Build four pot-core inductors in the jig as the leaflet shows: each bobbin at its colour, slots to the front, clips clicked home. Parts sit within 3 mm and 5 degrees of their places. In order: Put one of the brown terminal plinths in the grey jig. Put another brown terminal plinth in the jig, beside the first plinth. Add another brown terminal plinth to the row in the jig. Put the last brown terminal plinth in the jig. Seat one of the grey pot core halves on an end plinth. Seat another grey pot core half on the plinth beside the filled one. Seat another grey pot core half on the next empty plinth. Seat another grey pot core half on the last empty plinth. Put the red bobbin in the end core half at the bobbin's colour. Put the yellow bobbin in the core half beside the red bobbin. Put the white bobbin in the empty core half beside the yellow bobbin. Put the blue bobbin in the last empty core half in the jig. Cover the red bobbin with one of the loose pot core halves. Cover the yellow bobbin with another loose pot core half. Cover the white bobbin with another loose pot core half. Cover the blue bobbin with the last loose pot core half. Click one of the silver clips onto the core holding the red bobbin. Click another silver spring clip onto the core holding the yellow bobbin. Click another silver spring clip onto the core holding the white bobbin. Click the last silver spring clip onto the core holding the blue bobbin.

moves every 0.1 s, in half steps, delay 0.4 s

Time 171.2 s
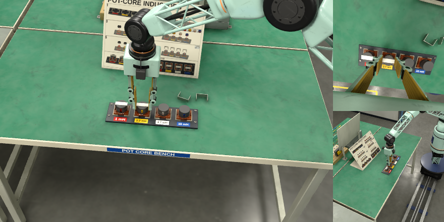C547 R489750496500600500600500493045e580609445

hold
hold
hold
hold
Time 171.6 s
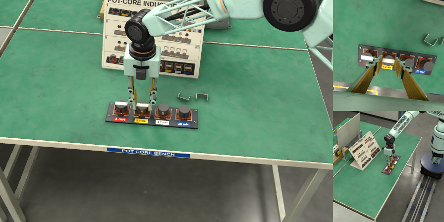C547 R489751496500600499600500493045e580610446

R500486500
R502472501503500499500
R511458504511504500500
R520456510522508498500
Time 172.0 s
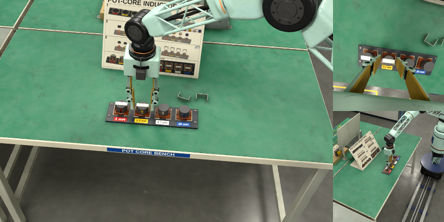C547 R489751496500600499600500493061e579610446

R535460514529510497500
R545472518533512494500
R554482521535512492500
R553488523536512491500
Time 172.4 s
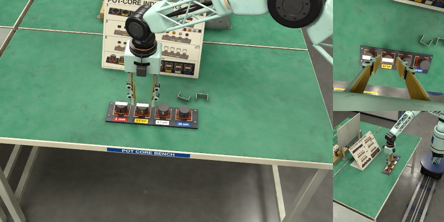C547 R491745497500600505600500491061e581606444

R555490524536514491500
R554494521537514489500
R556496522537512489500
R555500524537512489500
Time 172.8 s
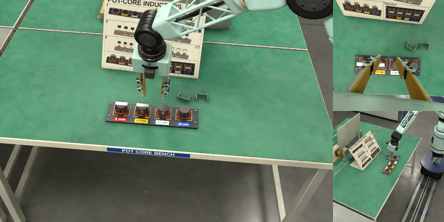C547 R499740501503597524599501484061e585594435

R555502524536514486500
R556504522536514484500
R554510521536514484500
R550514520534514485500
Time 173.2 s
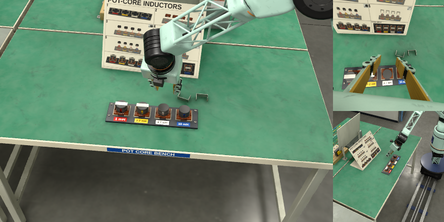C547 R513738506512586549597501474061e586590429

R536520517527512487500
R522526511522508489500
R509520504
R503514499
